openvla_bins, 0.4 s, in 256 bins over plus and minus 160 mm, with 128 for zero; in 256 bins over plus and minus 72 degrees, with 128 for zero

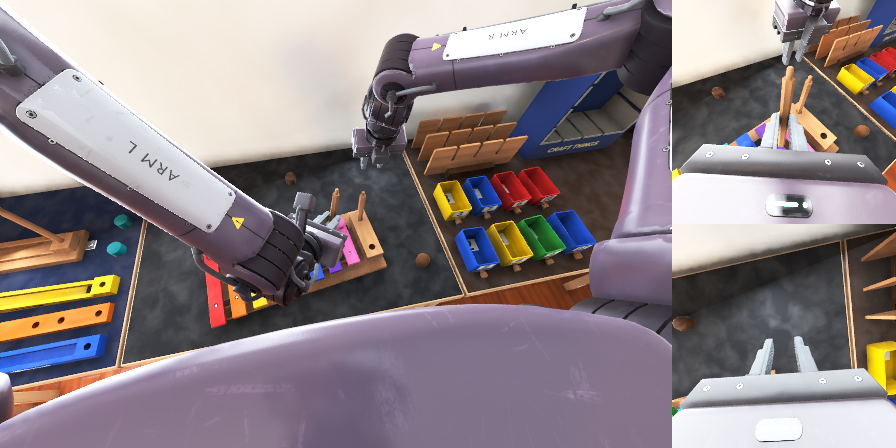R 90 -154 668, -2 26 96, 100 -8 5, 30. L -10 -9 541, 33 -38 87, 91 36 -19, 13. Base. Camera 1368, 0 -49 -87

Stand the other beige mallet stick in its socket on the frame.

128 128 128 128 128 128 69 138 130 127 131 135 137 0 128 128 128
